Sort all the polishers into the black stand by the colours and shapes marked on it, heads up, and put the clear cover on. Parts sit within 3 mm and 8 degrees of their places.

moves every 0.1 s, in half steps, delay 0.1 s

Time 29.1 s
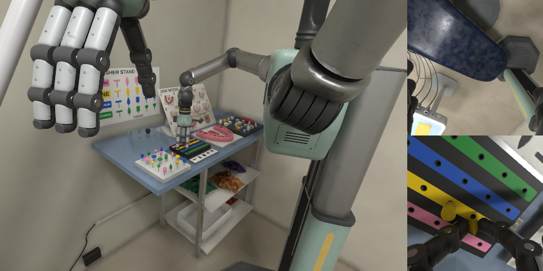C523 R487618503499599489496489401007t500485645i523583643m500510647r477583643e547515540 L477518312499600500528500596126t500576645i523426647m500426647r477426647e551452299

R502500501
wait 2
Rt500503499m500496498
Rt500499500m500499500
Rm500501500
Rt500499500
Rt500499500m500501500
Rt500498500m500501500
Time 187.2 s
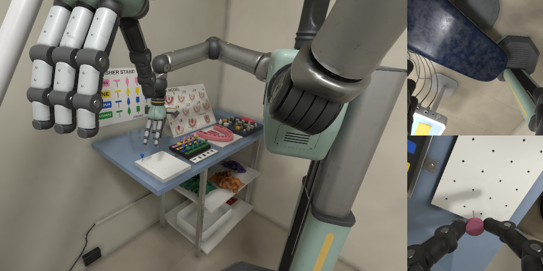C523 R461600475498600493483493402017t500481645i523586641m500516647r477588641e520505518 L476518312499600500528500596126t500576645i523426647m500426647r477426647e551452299

R554498587500496500500i500499500
R555504585500496500500e562500549
R546522571500496500500
R534540551
R519546527501498498500
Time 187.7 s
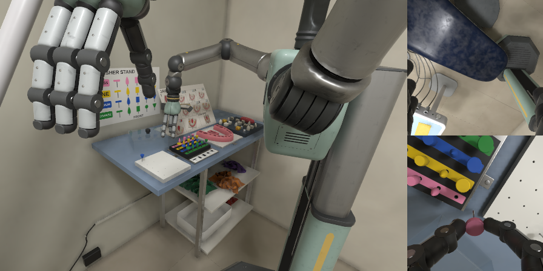C523 R474602497499600493487493401017t500481645i523583643m500516647r477586641e537506533 L477518312499600500528500596126t500576645i523426647m500426647r477426647e551452299

R508540509
R501522498502500501500
R501506498
hold
hold
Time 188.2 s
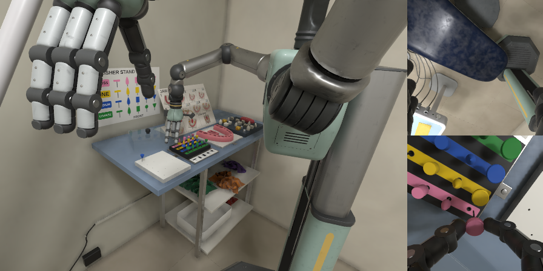C523 R476610500499600494488494401017t500481645i523583643m500516647r477586641e538510534 L476518312499600500528500596126t500576645i523426647m500426647r477426647e551452299

R505504506
R505512512
R501514509
R499512504
R498508499
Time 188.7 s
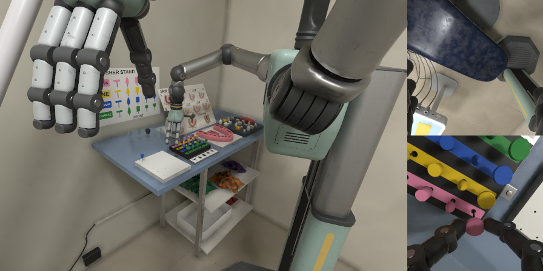C523 R477612502499600494488494401017t500481645i523583643m500516647r477586641e538511535 L476518312499600500528500596126t500576645i523426647m500426647r477426647e551452299

R501506498
hold
R502500501
hold
hold
R503506499
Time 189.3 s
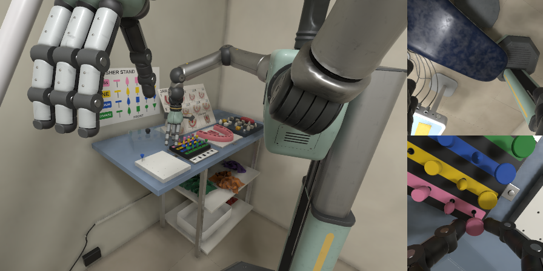C523 R476614502499600494487494401017t500481645i523583643m500516647r477586641e538512535 L476518312499600500528500596126t500576645i523426647m500426647r477426647e551452299

R503512499
R504512501
R504510501
hold
hold
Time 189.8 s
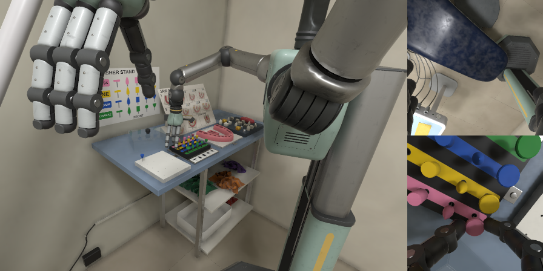C523 R476617502499600494487494401017t500481645i523583643m500516647r477586641e537514535 L476518312499600500528500596126t500576645i523426647m500426647r477426647e551452299

R500498500
hold
Rt500505498m500493498
Rt500502499m500498499
Rt500499500m500501500
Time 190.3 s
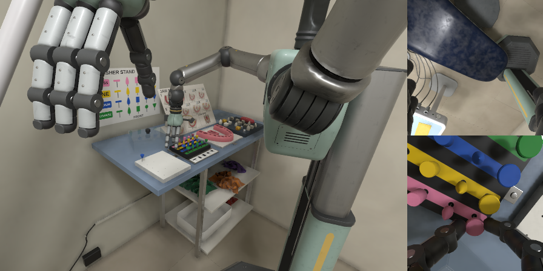C523 R476617502499600494487494401017t500481645i523583643m500516647r477586641e537514535 L476518312499600500528500596126t500576645i523426647m500426647r477426647e551452299

hold
Rt500499500
Rt500499500m500501500
Rt500496500m500503500
Rt500493500i500507496m500507500r500505497
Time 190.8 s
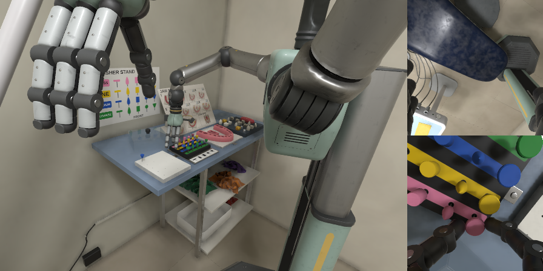C523 R476617502499600494487494401021t500480645i523583643m500518647r477586641e537514535 L476518312499600500528500596126t500576645i523426647m500426647r477426647e551452299

Rt500495500i500512493m500505500r500510493
Ri500513491r500512491
Ri500512491r500510492
Rt500500499i500509493r500507494
R502494501r500504496
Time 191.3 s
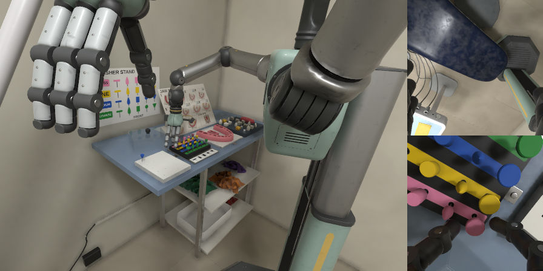C523 R476617502499600494487494401031t500474645i523596634m500524647r477598633e537514535 L476518312499600500528500596126t500576645i523426647m500426647r477426647e551452299

R499468497i500504497r500503498
R492446487m500500499e494472492
R470456461498502499500e470474476
R447480435498504499500e441490456
R435498421498504499500e428504443
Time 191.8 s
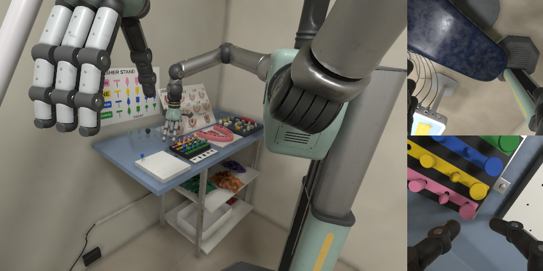C523 R473609498499600493487493401031t500475644i523603629m500523647r477602629e535510532 L477518313499600500528500596126t500576645i523426647m500426647r477426647e551452299

R432504417497504501500e428510437
R433506420497504501500e433512434
R436504419497504501500e435512429
R437502421497504501500
R440504426497504503500
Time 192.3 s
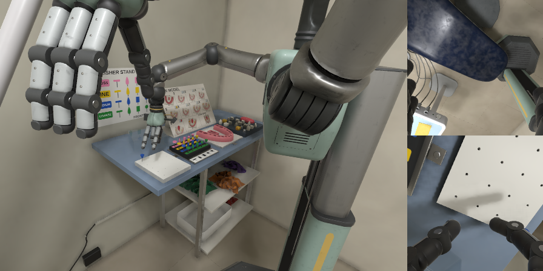C523 R455610477499600491483491402031t500475644i523603629m500524646r477602629e517512515 L476518312499600500528500596126t500576645i523426647m500426647r477426647e551452299

R453504443497504501500
R468502461
R486500483
R497498495
hold
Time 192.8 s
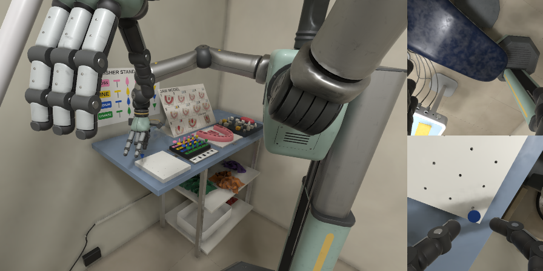C523 R443611463499599490481490402031t500475644i523603629m500524646r477602629e507515501 L476518312499600500528500596126t500576645i523426647m500426647r477426647e551452299

R503498503499500502500
hold
hold
R503516499m500499500
R504532499
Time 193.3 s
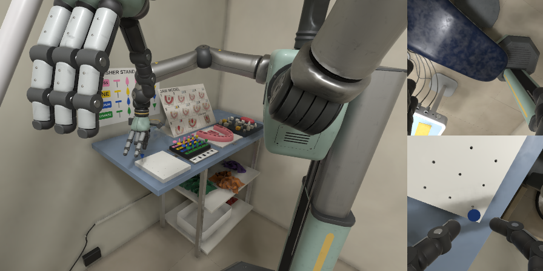C523 R443611463498599490481490402031t500475644i523603629m500524646r477602629e507515502 L476518312499600500528500596126t500576645i523426647m500426647r477426647e551452299

R504534501t500504499i500497502m500494498r500497502
R503524503t500502500i500499500m500498500r500500499
R504512501i500499500m500498500r500501500
Rt500504500i500497503m500494499r500497503
Rt500499501i500502499m500501501r500501499
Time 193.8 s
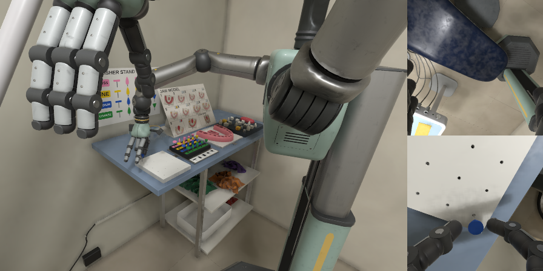C523 R443618463498599490481490402026t500476644i523601630m500520646r477602629e507519501 L476518312499600500528500596126t500576645i523426647m500426647r477426647e551452299

R502498501t500502500i500501500m500497500r500499501
Rt500500501i500502498m500501501r500503498
Rt500504500m500497500
Rt500504500m500496500
Rt500505500m500496500
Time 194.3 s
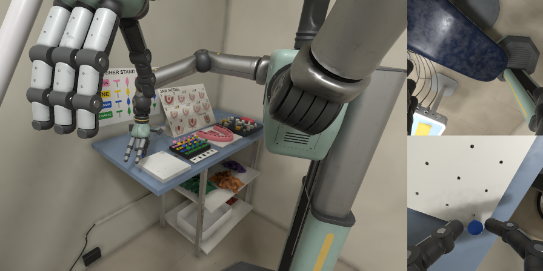C523 R443618463498599490481490402022t500478645i523601631m500518646r477603629e507519501 L476518312499600500528500596126t500576645i523426647m500426647r477426647e551452299

Rt500504500m500496500
Rt500504500m500496500
Rt500504500m500496500
Rt500499500m500501500
Rt500503499i500503498m500496498r500498502
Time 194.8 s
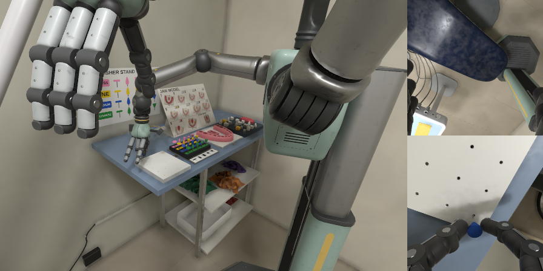C523 R443618463498599490481490402012t500484645i523599633m500513647r477603629e507519501 L476518312499600500528500596126t500576645i523426647m500426647r477426647e551452299

Ri500499500m500495498r500495504
R504494501t500504499i500498502m500494498r500494505
R502468501i500495504r500494505
R503438503i500494505r500494505
R515420513i500495504r500494504e515450518
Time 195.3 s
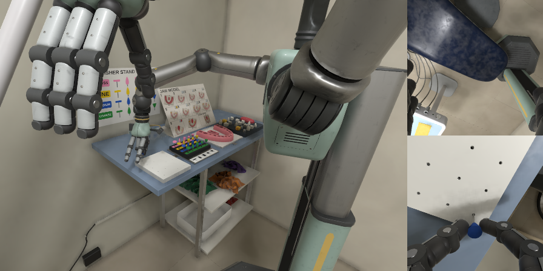C523 R443615463498599490481490402010t500484645i523597634m500512646r477597634e507518502 L476518312499600500528500596126t500576645i523426647m500426647r477426647e551452299

R532424525t500504499r500497502e527450534
R558446544m500495499r500499501e543466558
R580478559m500494498r500496502e559484578
R591492569498502499500t500504498m500493497r500496503e570492583
R595498572m500492497r500497502e576494579
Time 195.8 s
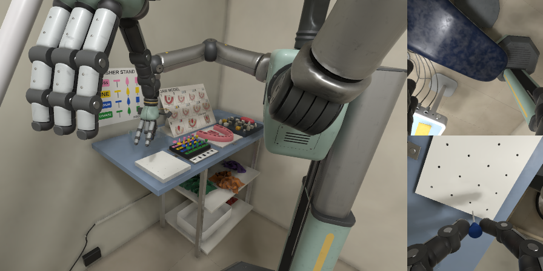C523 R454600471497599490481490402009t500485645i523593637m500512646r477592638e517507515 L476518312499600500528500596126t500576645i523426647m500426647r477426647e551452299

R594498568t500505498i500499501r500496502e576502570
R594498568m500493498r500498501e582504566
R594498568501500498500e587504561
R592500567r500497501e590504554
R591498569
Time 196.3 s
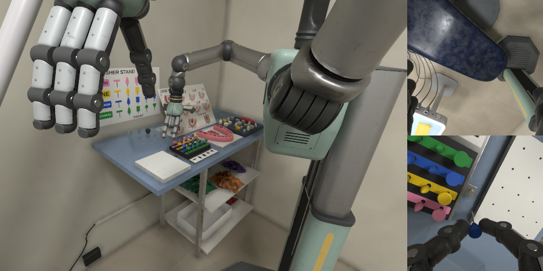C523 R479600490497599489480489403008t500485644i523591638m500511646r477587641e540507535 L477518312499600500528500596126t500576645i523426647m500426647r477426647e551452299

R591498569
R592498567501502498500t500504499r500498501
R590502566
R582518560
R567536547
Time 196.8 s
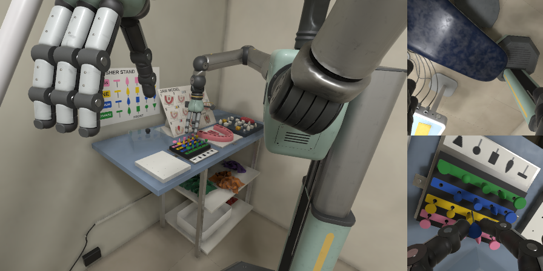C523 R505601510497599490479489403008t500485644i523591639m500511646r477583643e573514548 L477518313499600500528500596126t500576645i523426647m500426647r477426647e551452299

R538546527
R514544509500500500500
R503526499
hold
hold
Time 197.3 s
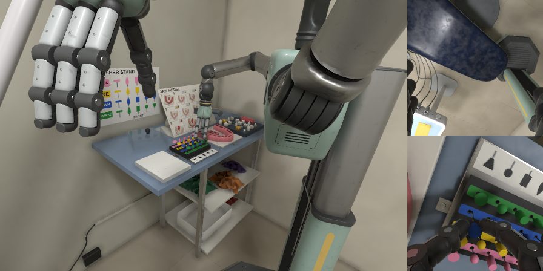C523 R512610515498599489479489403008t500485644i523591639m500511646r477582643e578518549 L476518313499600500528500596126t500576645i523426647m500426647r477426647e551452299

hold
hold
hold
R499500497
hold
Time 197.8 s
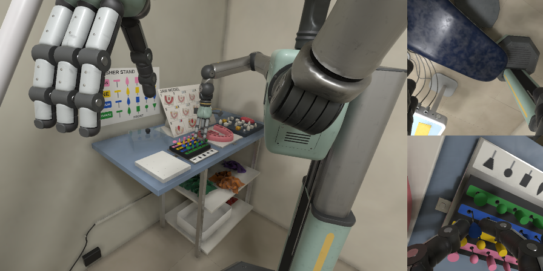C523 R512610515497599489479489403008t500485644i523591639m500511646r477582643e578518549 L477518313499600500528500596126t500576645i523426647m500426647r477426647e551452299

R501498498
hold
hold
hold
R501506504
R499512508
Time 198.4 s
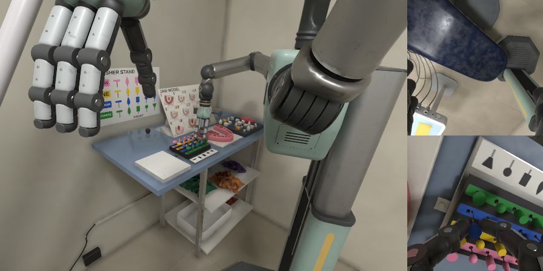C523 R511610515497599489479489403008t500485644i523591639m500511646r477582643e578518549 L477518313499600500528500596126t500576645i523426647m500426647r477426647e551452299

R498514506
R497512503
R500508500e490494497
R503506499
R503502499
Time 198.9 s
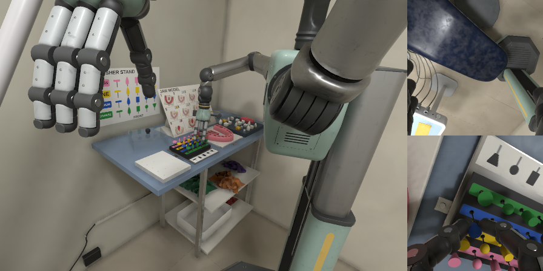C523 R511614516498599489479489403008t500485644i523591639m500511646r477582643e576518549 L476518313499600500528500596126t500576645i523426647m500426647r477426647e551452299

hold
hold
R500506500
R500512500
R502512501
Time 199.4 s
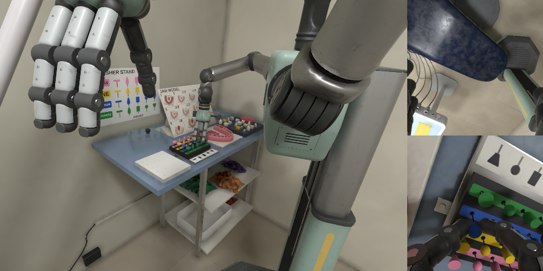C523 R511615516498599489479489403008t500485644i523591639m500511646r477582643e576518549 L477518313499600500528500596126t500576645i523426647m500426647r477426647e551452300

R502510501
hold
Rt500504499m500494498
Rm500494498
Rt500504499
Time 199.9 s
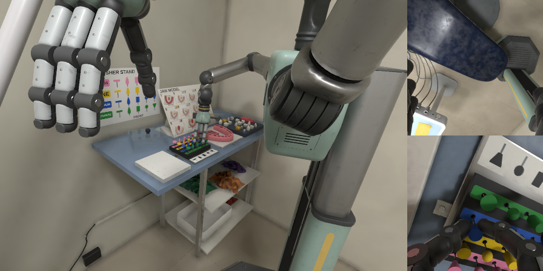C523 R511617516498599489479489403005t500487644i523591639m500510646r477582643e575519549 L477518313499600500528500596126t500576645i523426647m500426647r477426647e551453300

Rt500503499m500495498
Rt500501500m500499500
Rt500499500m500501500
hold
Rt500498500m500501500
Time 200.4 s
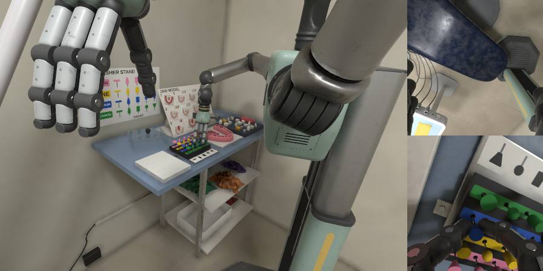C523 R511617516498599489479489403007t500487645i523591639m500511646r477582643e575519549 L477518313499600500528500596126t500576645i523426647m500426647r477426647e551453300

hold
Rt500496500m500503500
Rt500493500i500504497m500508500r500507496
Rt500493500i500506496m500508500r500512493
Ri500508493r500513492
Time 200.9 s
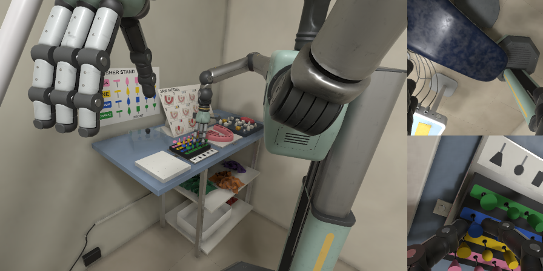C523 R510617516498599489479489403016t500482645i523592638m500516646r477585641e575519549 L477518313499600500528500596126t500576645i523426647m500426647r477426647e551453300

Ri500508494r500512492
Ri500507494m500502500r500509493
R503494499t500499500r500506495
R501470498
R496442499r500504497
